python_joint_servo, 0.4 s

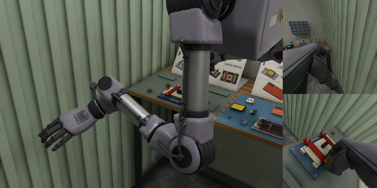R joints -20 37 97 47 -40 -18, 361 -442 913, -2 1 -100, 96 27 -1, 19, tips 15 30 124, 22 64 125, 5 63 125, -12 42 56, -27 38 52. L joints -17 15 126 140 76 -78, 414 365 1063, 59 17 -79, -6 -96 -26, 96, tips 15 12 123, 26 -105 124, 5 -106 125, -16 -106 122, -40 -102 103. Torso joints 671. Base. Camera -290 846 1630, 54 -70 -47, -79 -61 -1
right.servo_j([-0.352, 0.639, 1.687, 0.814, -0.703, -0.308])
right.gripper.move(0.019)
right.move_thumb(0.015, 0.030, 0.124)
right.move_index(0.022, 0.064, 0.125)
right.move_middle(0.005, 0.063, 0.125)
right.move_ring(-0.012, 0.042, 0.056)
right.move_little(-0.027, 0.038, 0.052)
left.servo_j([-0.303, 0.257, 2.191, 2.450, 1.333, -1.369])
left.gripper.move(0.096)
left.move_thumb(0.015, 0.012, 0.123)
left.move_index(0.026, -0.105, 0.124)
left.move_middle(0.005, -0.106, 0.125)
left.move_ring(-0.016, -0.106, 0.122)
left.move_little(-0.040, -0.102, 0.103)
torso.move(0.671)
base.move(0.000, 0.000, 0.000)

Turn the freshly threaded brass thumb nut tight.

right.servo_j([-0.378, 0.483, 1.706, 0.228, -0.698, 0.381])
right.gripper.move(0.004)
right.move_thumb(0.017, 0.043, 0.120)
right.move_index(0.022, 0.058, 0.124)
right.move_middle(0.005, 0.054, 0.122)
right.move_ring(-0.012, 0.044, 0.055)
right.move_little(-0.027, 0.039, 0.051)
left.servo_j([-0.304, 0.253, 2.191, 2.447, 1.331, -1.370])
